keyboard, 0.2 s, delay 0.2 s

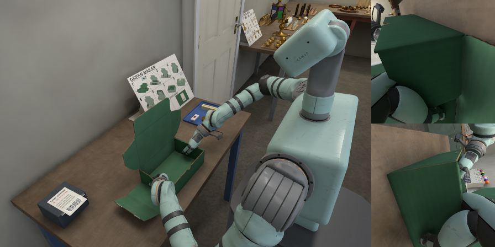R 4 775 852, -49 85 21, -50 -8 -86, 3, tips 12 28 103, 18 43 103, 4 44 105. L -133 770 662, -67 63 39, -51 -1 -86, 0, tips 12 -31 104, 18 -40 105, 4 -41 104. Base. Camera 804, 0 58 81, 100 0 0

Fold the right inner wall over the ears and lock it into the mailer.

R> f1 x3 thumb -1 -9 5 index 1 5 3 middle -1 3 2 L> s1 thumb -1 8 6 index 1 -6 4 middle 0 -3 2
